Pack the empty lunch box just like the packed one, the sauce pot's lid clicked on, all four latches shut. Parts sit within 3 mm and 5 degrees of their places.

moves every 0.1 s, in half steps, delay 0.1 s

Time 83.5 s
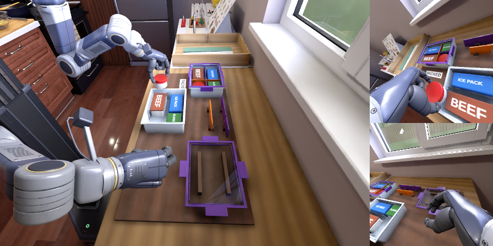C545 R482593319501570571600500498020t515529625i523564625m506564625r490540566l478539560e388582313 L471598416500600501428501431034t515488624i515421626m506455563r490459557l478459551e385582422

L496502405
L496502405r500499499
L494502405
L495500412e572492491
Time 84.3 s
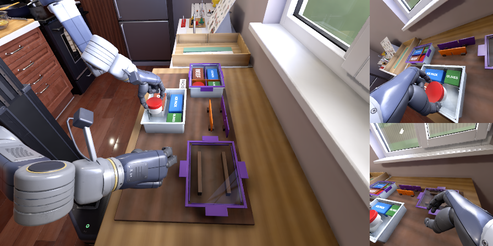C545 R482593319501570571600500498020t515529625i523564625m506564625r490540566l478539560e388582313 L470599378500600500428500431034t515487624i516421626m506455563r490457556l478458551e411580420

L498498494499500498500
hold
hold
hold
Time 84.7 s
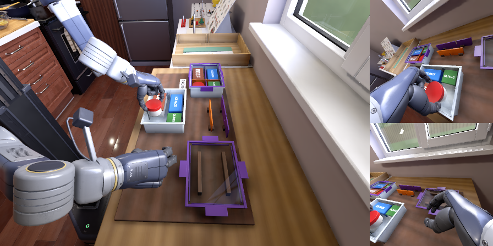C545 R482593319501570571600500498020t515529625i523564625m506564625r490540566l478539560e388582313 L470599376501600500428501431034t515487624i516421626m506455563r490457556l478458551e413580419

hold
L500516504499500498500
L500536506
L500546504501500497500
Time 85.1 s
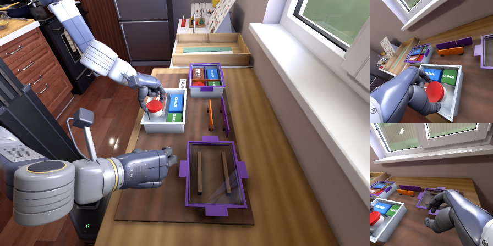C545 R482593319501570571600500498020t515529625i523564625m506564625r490540566l478539560e388582313 L470602377501600500428501431034t515487624i516421626m506455563r490457556l478458551e412580419

L499546503
L498544501
L498538501
L498528501
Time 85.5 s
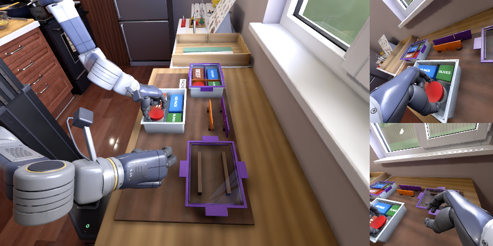C545 R482593319501570571600500498020t515529625i523564625m506564625r490540566l478539560e388582313 L470612377502600501428502431034t515487624i516421626m506455563r490457556l478458551e407581421

L498518501
L499508503
hold
hold
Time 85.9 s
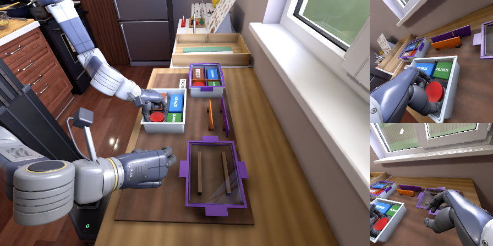C545 R482593319501570571600500498020t515529625i523564625m506564625r490540566l478539560e388582313 L470615377502600501428502431034t515487624i516421626m506455563r490457556l478458551e405581421

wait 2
Lt501495500i500505500
Lt501500500i500500501
Lt500502500i500499500
Lt500503500i500498500
Lt500504500i500496499
hold
Lt500502500i500497500m500501504r500502502l500501501
Li500498500m500502507r500502506l501502505
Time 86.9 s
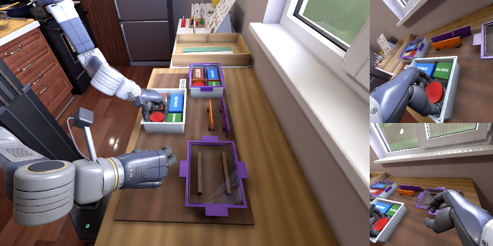C545 R482593319501570571600500498020t515529625i523564625m506564625r490540566l478539560e388582313 L470615377502600501428502431041t515492624i515417625m506455563r490457556l478458551e405581421

L498498501497500503500m500501508r500501505l500502504
L499496503492500507500t500499500m500500506r500501504l501502504
L501492504486500514500m500500504r500500502l501502503
L501490504484500519500m500500503r500500502l501501503
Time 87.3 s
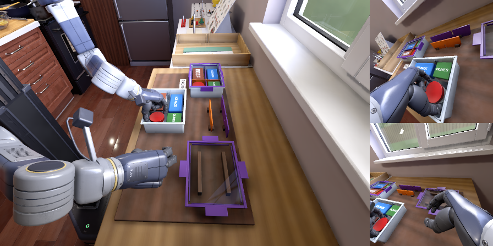C545 R482593319501570571600500498020t515529625i523564625m506564625r490540566l478539560e388582313 L470615377499600498428498431042t515492624i515415626m506457571r490459561l478460555e405581421

L503490503482500520500r500500502
L503492503483500517500r500500502
L499492503486500514500r500500502l500500501
L495494498491500510500r500500502l500500501
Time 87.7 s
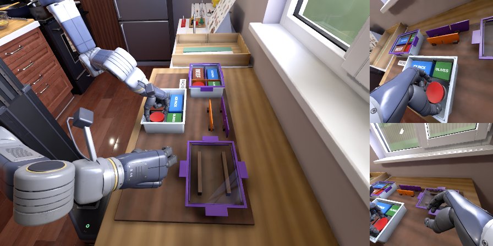C545 R482593319501570571600500498020t515529625i523564625m506564625r490540566l478539560e388582313 L471613377485598485429479433041t515492624i515415626m506457574r490460564l479462558e407581421

L491496493492500507500r500500502
L488496492494500507500l500499501
L490498496496500506500
L495498498
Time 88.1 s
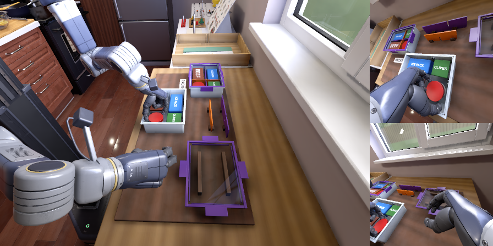C545 R482593319501570571600500498020t515529625i523564625m506564625r490540566l478539560e388582313 L469612375478595479431469434041t515492624i515414625m506457574r490460566l478461559e409581421

Li499501500
hold
Li500501500
hold
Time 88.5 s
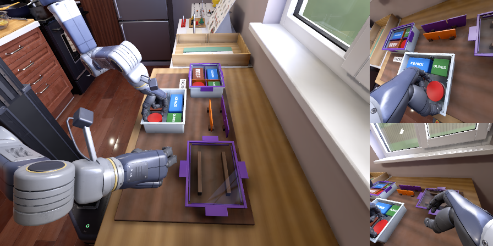C545 R482593319501570571600500498020t515529625i523564625m506564625r490540566l478539560e388582313 L469612375477595478431468434041t515492624i515414625m506457574r490460566l478461560e409581421

hold
hold
L497484503500502500500
L492472507500506500500
L476478510500514500500
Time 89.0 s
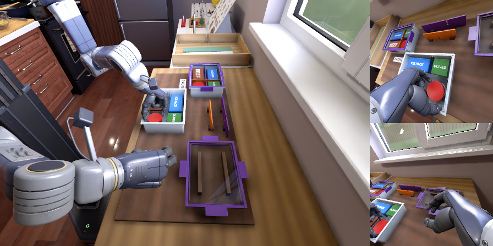C545 R482593319501570571600500498020t515529625i523564625m506564625r490540566l478539560e388582313 L469611375477595479431468435041t515492624i515415625m506457574r490460566l478461560e409581421

L460492512500524500500
L454498514499528498500
L456500513500526500500
L469508508500520500500
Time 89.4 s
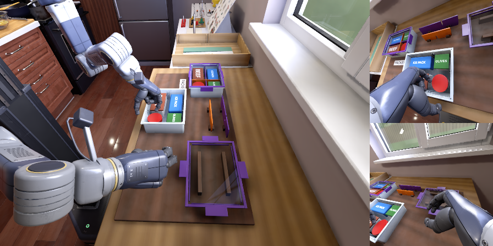C545 R482593319501570571600500498020t515529625i523564625m506564625r490540566l478539560e388582313 L462608378474595482421469446041t515492624i515415625m506457574r490460566l478461560e401582423

L483516505500512500500
L493518503
L496516501
L497508499
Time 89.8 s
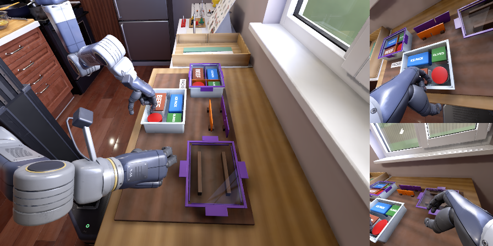C545 R482593319501570571600500498020t515529625i523564625m506564625r490540566l478539560e388582313 L457611379473595485416469455041t515492624i515415625m506457574r490460566l478461560e394582424

L499502498
L501500497
L501500497
hold
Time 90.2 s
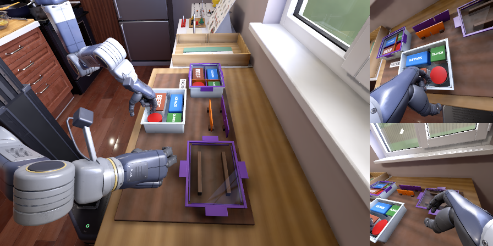C545 R482593319501570571600500498020t515529625i523564625m506564625r490540566l478539560e388582313 L457612379473595485417469455041t515492624i515415625m506457574r490460566l478461560e394582424

L499498498
hold
hold
hold
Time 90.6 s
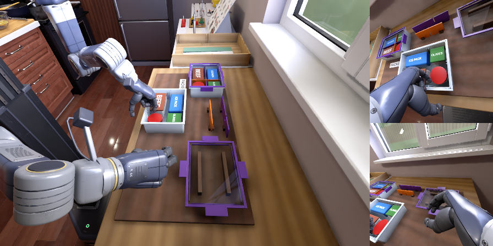C545 R482593319501570571600500498020t515529625i523564625m506564625r490540566l478539560e388582313 L458612378473595485417469455041t515492624i515415625m506457574r490460566l478461560e394582424

L501484504i500499500
L513468506
L545476504
L575492504
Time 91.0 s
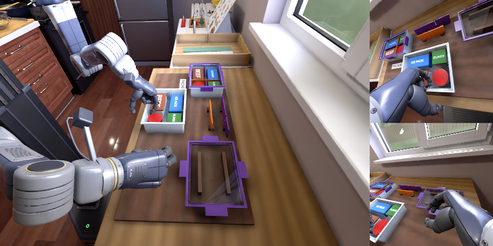C545 R481593319501570571600500498020t515529625i523564625m506564625r490540566l478539560e388582313 L462608379473595485417469455041t515492624i515414625m506457574r490460566l478461560e400582423

L586500504
L579502503
L552508501i500501500
L524516501
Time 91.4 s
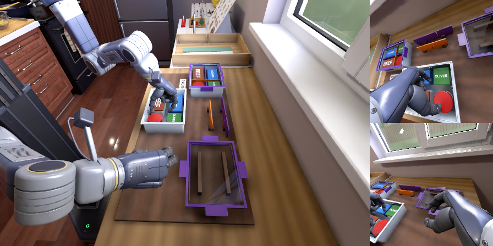C545 R482593319501570571600500498020t515529625i523564625m506564625r490540566l478539560e388582313 L478608379472595485417468455041t515492624i515414625m506457574r490460566l478461560e412580422

L505520502
L499516503
L499510503
L498502505
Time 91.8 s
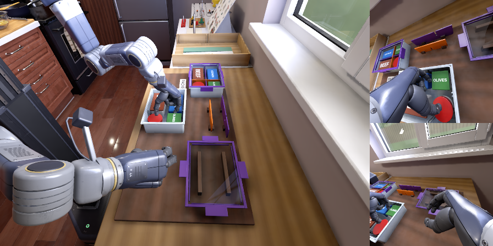C545 R481593319501570571600500498020t515529625i523564625m506564625r490540566l478539560e388582313 L480612379472595485417469455041t515492624i515415625m506457574r490460566l478461560e413580421

L499500507
L499500507i500499500
L498498505
hold
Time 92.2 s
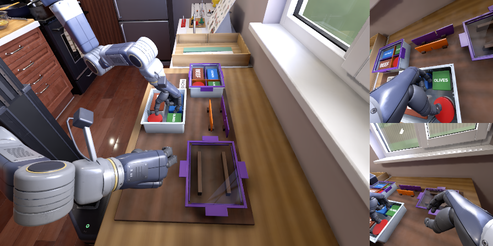C545 R482593319501570571600500498020t515529625i523564625m506564625r490540566l478539560e388582313 L480612380473595485417469455041t515492624i515416625m506457574r490460566l478461560e412580422

Li499499500
hold
hold
hold
L498480501e513496506
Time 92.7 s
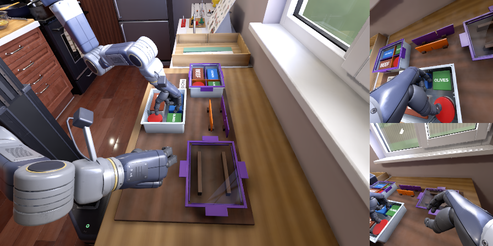C545 R482593319501570571600500498020t515529625i523564625m506564625r490540566l478539560e388582313 L480612381473595485417469455041t515492624i515415626m506457574r490460566l478461560e412580422

L497462503502502499500
L498466527505514502500
L497478553509526505500
L496488566511532506500
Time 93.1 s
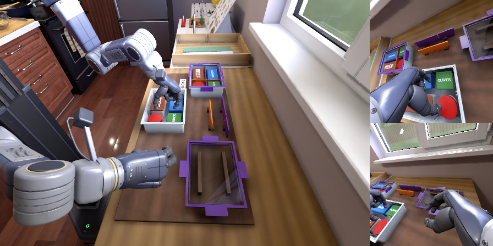C545 R482593319501570571600500498020t515529625i523564625m506564625r490540566l478539560e388582313 L480607383472595488415469458041t515492624i514415626m506457574r490460566l478461560e414579423

L498494570513534506500
L498496570514534503500
L497496568513534501500
L496498564513534501500
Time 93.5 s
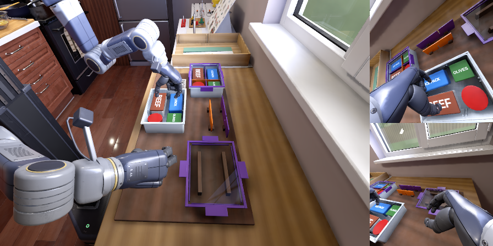C545 R482593319501570571600500498020t515529625i523564625m506564625r490540566l478539560e388582313 L480605399467594505408469478041t515492624i514415626m506457574r490460566l478461560e410580426

L497498557512530502500
L496508545509518501500
L497518531504508500500
L498514516
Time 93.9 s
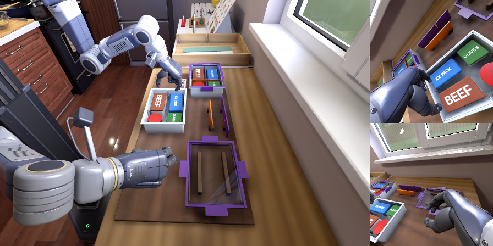C545 R482593319501570571600500498020t515529625i523564625m506564625r490540566l478539560e388582313 L480605412469593519405469495041t515492624i514414626m506457574r490460566l478461560e405581427

hold
hold
hold
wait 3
L498504501
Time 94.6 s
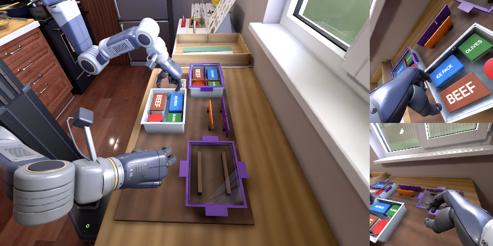C545 R482593319501570571600500498020t515529625i523564625m506564625r490540566l478539560e388582313 L479607414469593520405469496041t515492624i514415626m506457574r490460566l478461560e403581426

L498512501
L498512501
L498510501
L496510501
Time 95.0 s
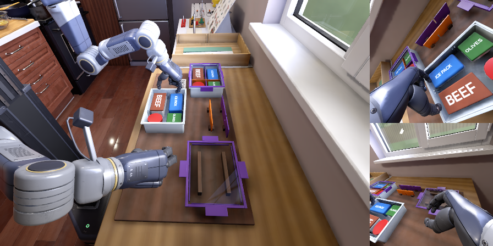C545 R482593319501570571600500498020t515529625i523564625m506564625r490540566l478539560e388582313 L480609414469593520405469495041t515492624i514415626m506457574r490460566l478461560e403581426

L496508501i501500500
L496508501500502500500
hold
Li501498500
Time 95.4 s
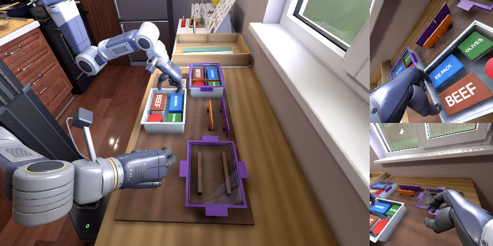C545 R482593319501570571600500498020t515529625i523564625m506564625r490540566l478539560e388582313 L480610414471593521404471496040t515492624i515416625m506457574r490460566l478461560e401582426

hold
Li501497500
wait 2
L496506500i501496501
L495506498
hold
L496506495i502496500
L496506495
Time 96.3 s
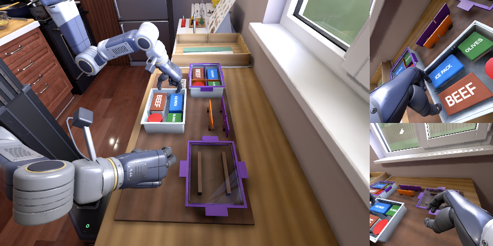C545 R481593319501570571600500498020t515529625i523564625m506564625r490540566l478539560e388582313 L480610414471593521404471496040t515492624i514416626m506457574r490460566l478461560e401582426

L496506495i502496500
Li502496500
Li502496500
hold
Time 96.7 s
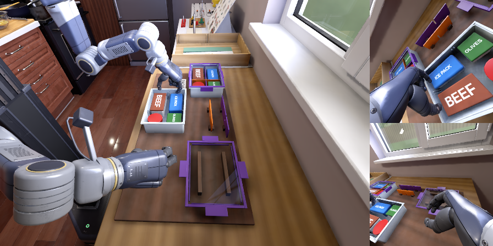C545 R482593319501570571600500498020t515529625i523564625m506564625r490540566l478539560e388582313 L480610413471593521404471496041t515492624i515415626m506457574r490460566l478461560e402582426

Li502496500
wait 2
L493486499
L488468496i501497500
L471466488497500503500i499501500
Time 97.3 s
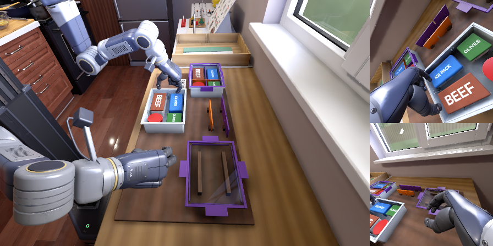C545 R482593319501570571600500498020t515529625i523564625m506564625r490540566l478539560e388582313 L479607413470593521405470496042t515492624i517411625m506457574r490460566l478461560e402582426

L450478477493498505500i498503500
L437488471493498505500
L438492473493500503500
L451496479493500503500i500501500
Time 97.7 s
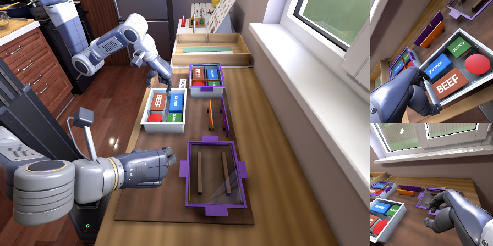C545 R482593319501570571600500498020t515529625i523564625m506564625r490540566l478539560e388582313 L468603408467593516405468497041t515492624i515414625m506457574r490460566l478461560e398582425

L466498486
L484498493499500503500
L495498498
L498500501
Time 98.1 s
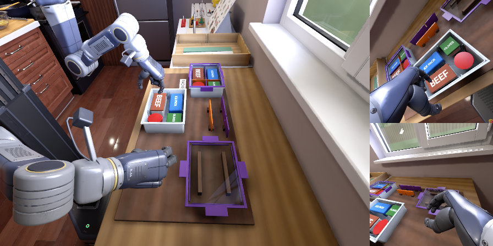C545 R482593319501570571600500498020t515529625i523564625m506564625r490540566l478539560e388582313 L462603405466593514406466498041t515492624i515414625m506457574r490460566l478461560e392582423

hold
Li503493500
hold
Li503493500
Li503493499
